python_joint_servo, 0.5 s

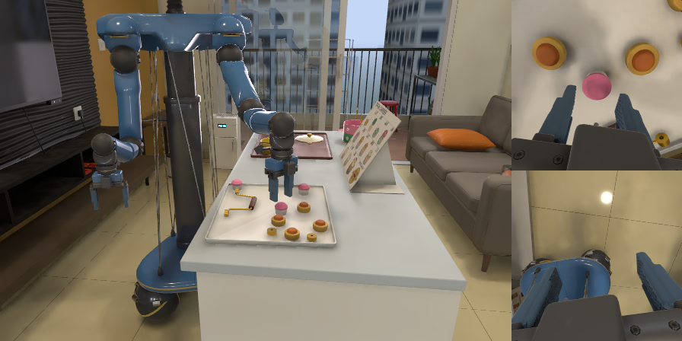R joints 9 4 111 0 -112 -9, 451 -271 788, 5 0 -100, 0 -100 0, 94. L joints 7 55 45 0 -100 22, 714 292 890, 0 0 -100, 48 -88 0, 50. Torso joints 607. Base. Camera 1777 22 1361, -93 17 -34, 18 98 -1
right.servo_j([0.152, 0.065, 1.939, 0.006, -1.955, -0.152])
right.gripper.move(0.094)
left.servo_j([0.119, 0.965, 0.779, 0.001, -1.743, 0.379])
left.gripper.move(0.050)
torso.move(0.607)
base.move(0.000, 0.000, 0.000)

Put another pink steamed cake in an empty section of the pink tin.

left.servo_j([0.120, 0.965, 0.722, 0.002, -1.686, 0.378])
